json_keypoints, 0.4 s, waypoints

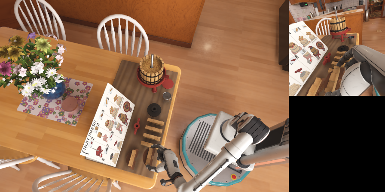R 465 427 883, 69 15 -71, 22 -98 1, 60, tips 21 11 177, 22 122 178, 9 62 93, -14 58 83, -30 58 75. Base. Camera 429 574 2086, 19 -35 -92, -88 -47 0
{"arm": {"points": [382.2, 409.0, 967.4, 456.5, 465.6, 882.3, 474.0, 387.8, 883.1], "thumb": [21.0, 11.0, 176.8], "index": [21.7, 122.3, 178.1], "middle": [8.9, 61.8, 93.4], "ring": [-13.7, 58.0, 82.9], "little": [-30.5, 58.1, 75.1]}, "base": [0.0, 0.0, 0.000]}

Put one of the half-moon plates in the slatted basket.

{"arm": {"points": [418.1, 343.8, 1036.7, 494.7, 392.9, 951.8, 508.7, 328.9, 952.8], "thumb": [22.3, 30.8, 175.6], "index": [22.9, 103.1, 177.1], "middle": [8.9, 63.5, 89.7], "ring": [-14.6, 60.5, 79.3], "little": [-30.4, 58.8, 73.0]}, "base": [-0.1, 0.0, 0.000]}
